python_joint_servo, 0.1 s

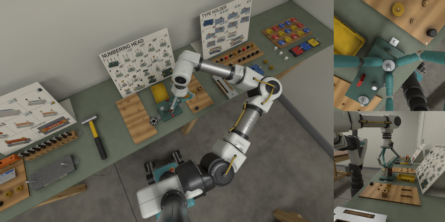R joints 118 59 -96 113 -76 97 44, 450 -212 90, 0 0 -100, -98 -19 0, 28, tips 0 -20 168, 18 10 167, -18 10 167. Torso joints 252. Camera 140 -28 870, 34 -12 -93, -35 -94 0
arm.servo_j([2.057, 1.025, -1.675, 1.978, -1.328, 1.688, 0.762])
arm.gripper.move(0.028)
arm.move_thumb(0.000, -0.020, 0.168)
arm.move_index(0.018, 0.010, 0.167)
arm.move_middle(-0.018, 0.010, 0.167)
torso.move(0.252)

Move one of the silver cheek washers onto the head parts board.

arm.servo_j([2.052, 1.028, -1.676, 1.983, -1.333, 1.684, 0.762])
